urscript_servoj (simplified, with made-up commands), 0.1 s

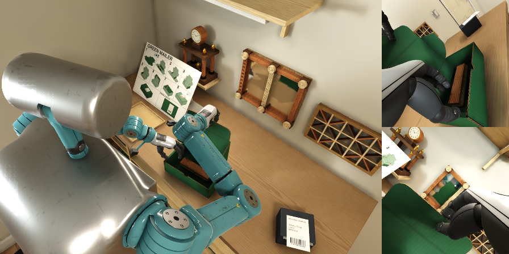R joints 54 13 -65 109 -3 -91 64, 518 -2 270, 42 3 -91, 90 5 43, 0, tips 16 40 124, 22 53 125, 4 54 125. L joints 25 46 -54 116 39 -39 6, 394 97 97, 15 -19 -97, -60 76 -24, 44, tips 15 -17 124, 21 -76 125, 4 -77 126. Torso joints 443. Base. Camera -79 -398 1000, 53 44 -73, 64 -77 0
right: servoj([0.9424, 0.2238, -1.1320, 1.9106, -0.0523, -1.5822, 1.1109])
right: rq_move(255)
right: set_thumb([0.016, 0.040, 0.124])
right: set_index([0.022, 0.053, 0.125])
right: set_middle([0.004, 0.054, 0.125])
left: servoj([0.4385, 0.7976, -0.9464, 2.0264, 0.6859, -0.6883, 0.1113])
left: rq_move(138)
left: set_thumb([0.015, -0.017, 0.124])
left: set_index([0.021, -0.076, 0.125])
left: set_middle([0.004, -0.077, 0.126])
set_torso([0.443])
set_base([0.000, 0.000, 0.0000])

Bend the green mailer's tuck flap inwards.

right: servoj([0.8872, 0.2608, -1.2074, 1.9778, -0.2419, -1.5461, 1.1829])
right: set_thumb([0.017, 0.056, 0.117])
right: set_index([0.021, 0.042, 0.120])
right: set_middle([0.004, 0.048, 0.122])
left: servoj([0.4363, 0.7949, -0.9463, 2.0231, 0.6812, -0.6872, 0.1124])
left: rq_move(136)
left: set_thumb([0.014, -0.016, 0.124])
